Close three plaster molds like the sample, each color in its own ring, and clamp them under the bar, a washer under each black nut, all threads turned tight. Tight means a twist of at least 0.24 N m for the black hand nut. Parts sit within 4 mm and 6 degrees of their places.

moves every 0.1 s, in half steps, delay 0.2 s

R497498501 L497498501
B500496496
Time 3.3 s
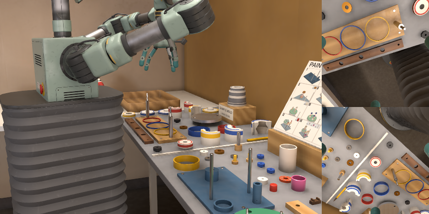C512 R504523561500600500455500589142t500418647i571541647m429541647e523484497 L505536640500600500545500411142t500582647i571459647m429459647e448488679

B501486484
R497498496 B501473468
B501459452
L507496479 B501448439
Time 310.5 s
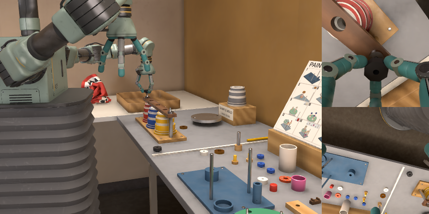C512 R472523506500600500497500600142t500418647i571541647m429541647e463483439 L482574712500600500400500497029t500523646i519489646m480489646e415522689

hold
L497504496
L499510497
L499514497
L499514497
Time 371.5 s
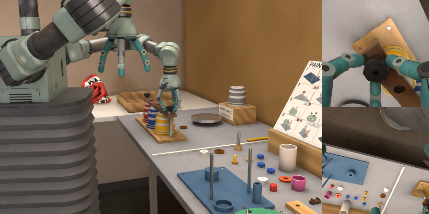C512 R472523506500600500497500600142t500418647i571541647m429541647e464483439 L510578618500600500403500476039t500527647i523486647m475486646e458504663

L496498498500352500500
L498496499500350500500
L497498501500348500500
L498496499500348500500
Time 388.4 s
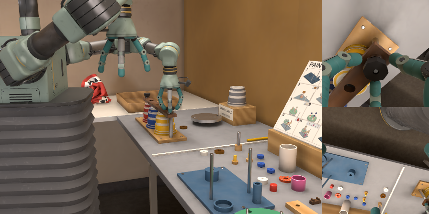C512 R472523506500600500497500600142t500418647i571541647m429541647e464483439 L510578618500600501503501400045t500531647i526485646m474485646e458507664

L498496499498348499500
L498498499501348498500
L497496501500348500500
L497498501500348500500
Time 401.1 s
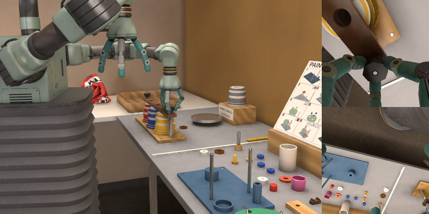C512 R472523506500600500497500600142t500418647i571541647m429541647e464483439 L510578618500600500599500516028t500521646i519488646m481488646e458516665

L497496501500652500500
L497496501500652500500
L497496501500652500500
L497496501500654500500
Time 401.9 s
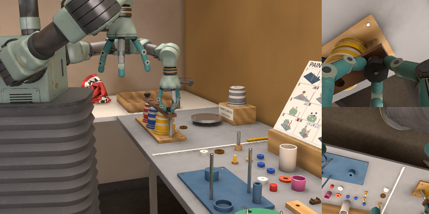C512 R472523506500600500497500600142t500418647i571541647m429541647e464483439 L510578618500600500517500402028t500522646i517487645m479491646e458509665

L496496500i487518490m524505489
Li487515491m526503488
hold
Li482509491m522508489
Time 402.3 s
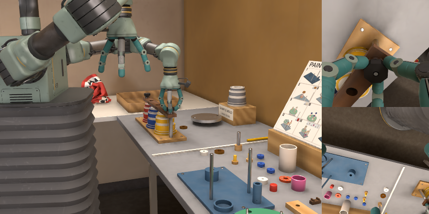C512 R472523506500600500497500600142t500418647i571541647m429541647e464483439 L511578618500600500494500400028t500521646i519492645m479490646e458507664

Lt500482492i479508490m521510489
L499496502500504500500t500478489i473510485m526514484
L499496502500514500500t500477488i472510484m526515483
L499496502501522498500i472510484
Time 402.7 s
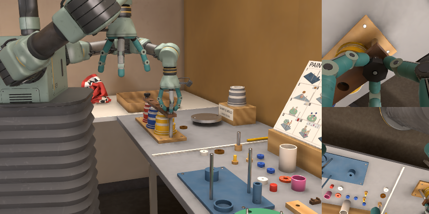C512 R472523506500600500497500600142t500418647i571541647m429541647e464483439 L510578618500600500509500400028t500521646i521494645m481488645e458508664

L499496502501526498500i472510484
L498496504500528500500
L498496504500530500500
L496496503500530500500
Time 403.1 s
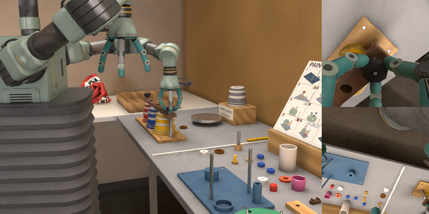C512 R472523506500600500497500600142t500418647i571541647m429541647e464483439 L510578618500600500499500400027t500521646i520492645m480489645e458508664

L496496503500532500500
L496496503500532500500i475512485m530512483
L495496504500532500500
L494496503500530500500i477514486m532510483
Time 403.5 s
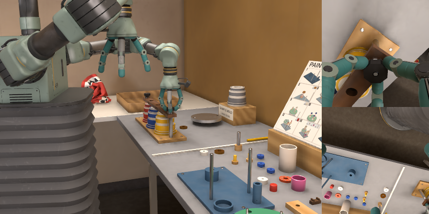C512 R472523506500600500497500600142t500418647i571541647m429541647e464483439 L511578618500600500484500401027t500521646i517490645m478492645e458507664

L494498503500530500500
L494498503500528500500i479516486m534507482
L493498505500522500500
L496498503500494500500t499478489i481517486m535506482
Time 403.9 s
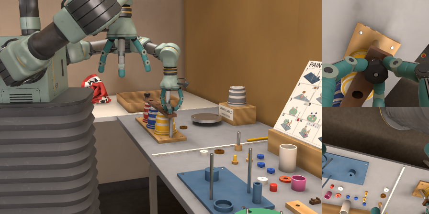C512 R472523506500600500497500600142t500418647i571541647m429541647e464483439 L511578617501600500470500405027t500521646i515488645m476493646e458507664

hold
Lt499478489i481518486m536505482
hold
hold
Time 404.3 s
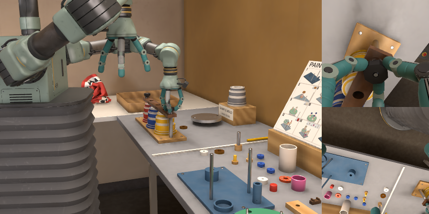C512 R472523506500600500497500600142t500418647i571541647m429541647e464483439 L511578617500600500470500404027t500520646i516489645m476492646e458507664

L496496503t499486494i487511492m521507490
Lt500498499i498502499m504501499
L496494503t500501500i501499500m499500500
Lt500502500i502499500m499498500
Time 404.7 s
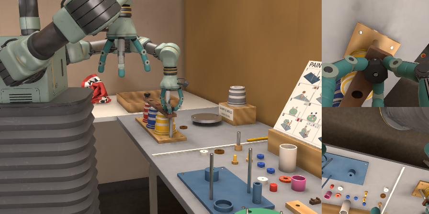C512 R472523506500600500497500600142t500418647i571541647m429541647e464483439 L511578617500600500472500404028t500521646i516489645m476492646e458507664

Lt500503500i503499500m498497500
L497494501t500506500i506497500m496495500
L497490501t500507499i507497500m497495500
L498484499t500506500i506497501m499496500
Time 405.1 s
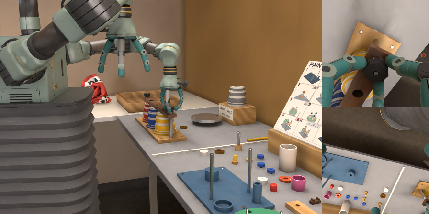C512 R472523506500600500497500600142t500418647i571541647m429541647e464483439 L511578618500600500471500404035t500525647i519487645m474490646e458507664

L498474499t500503500i504499501m501497500
L496462498
L496452498
L496446498i501500500m500499500
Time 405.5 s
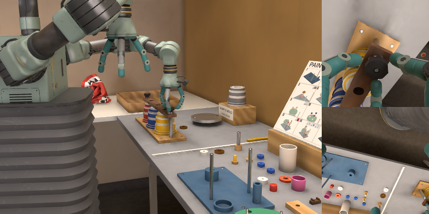C512 R472523506500600500497500600142t500418647i571541647m429541647e464483439 L511576618500600500471500404046t500532646i526484646m472485646e458506664

L498452499
L498462499
hold
hold
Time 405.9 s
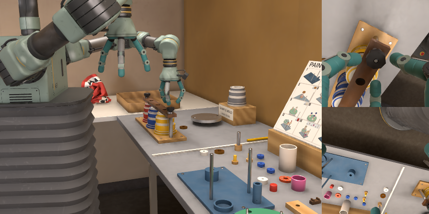C512 R472523506500600500497500600142t500418647i571541647m429541647e464483439 L511569618501600500471500404047t500532646i527485646m473484646e457502664

hold
hold
hold
L481486497t500509500i508495500m492495500
L463472494t500511500i510494500m490494500
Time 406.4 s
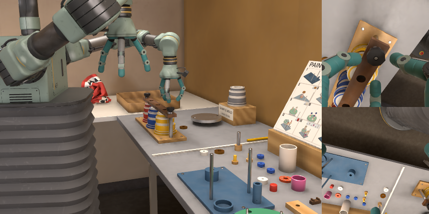C512 R472523506500600500497500600142t500418647i571541647m429541647e464483439 L511567618500600500471500404047t500532646i527485646m473484646e457501664

L430456490
L404446485
L382446483
L376450482
